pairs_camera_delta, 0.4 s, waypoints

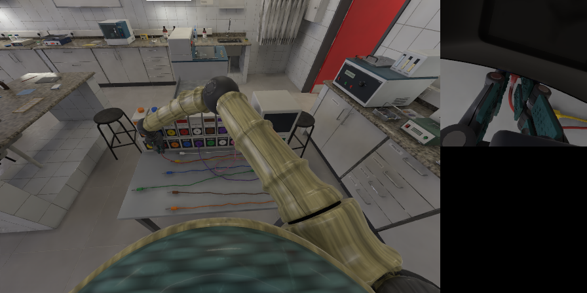R -380 17 945, -1 52 86, 100 -4 4, 16. Camera 777, 0 -67 -74

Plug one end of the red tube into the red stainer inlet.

position x=+1 y=-2 z=+0 rotation rx=+1.3 ry=-0.2 rz=+0.0 grip=+14
